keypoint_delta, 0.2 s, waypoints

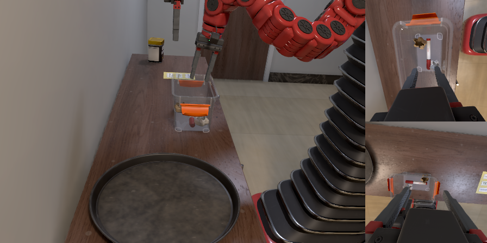R -9 242 1068, 0 100 0, -4 0 100, 80. L 78 363 1008, -17 98 2, 98 17 10, 39. Camera 533, 3 47 88, 100 -6 0

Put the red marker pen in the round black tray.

R500500499500500500500500500 L501502506499501500499500505
